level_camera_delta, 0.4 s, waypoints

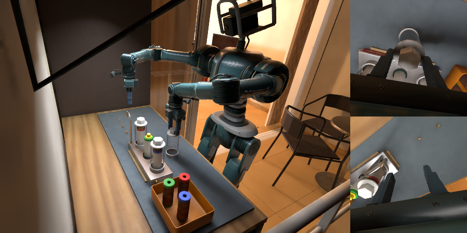R -213 422 1020, 1 100 0, -18 1 98, 56. L 27 505 878, 0 100 1, 53 0 -85, 56. Base. Camera 671, 3 44 90, 100 -7 0

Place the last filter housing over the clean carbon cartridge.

L500500500500500500460 B500500500
